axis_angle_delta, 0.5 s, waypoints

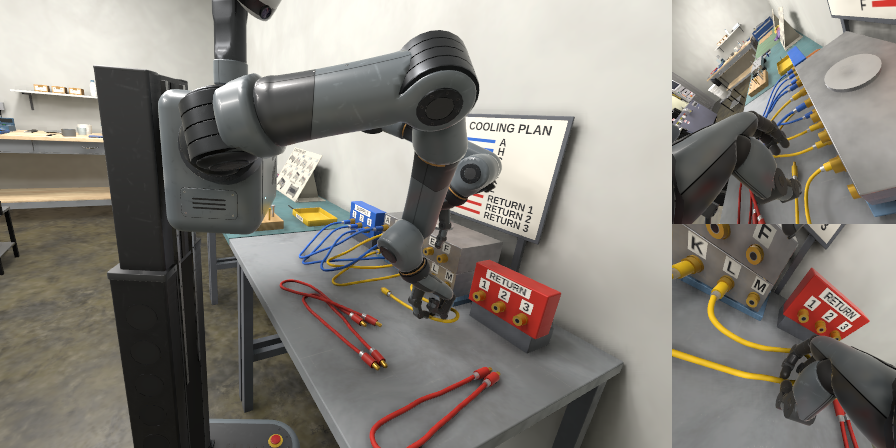R 506 -57 854, 0 0 -100, 99 12 0, 0, tips 18 42 106, 25 59 109, 6 45 63, -14 43 56. L 529 89 1001, 0 -1 -100, 61 -79 1, 48, tips 17 -14 124, 26 -79 124, 6 -79 125, -13 -40 66. Base. Camera 226 -708 1279, 7 95 -30, 100 -5 8

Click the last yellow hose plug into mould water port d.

right position: 0.0 0.0 0.0; thumb: 0.3 1.7 -1.1; index: -0.1 -1.7 -1.1; middle: 0.0 0.0 0.1; ring: 0.0 0.0 0.0
left position: -3.5 0.1 -5.3; rotation: -0.03 -0.03 1.00 33.5; gripper: 4.8; thumb: 0.0 0.0 0.0; index: 0.0 0.0 0.0; middle: 0.0 0.0 0.0; ring: 0.0 0.0 0.0
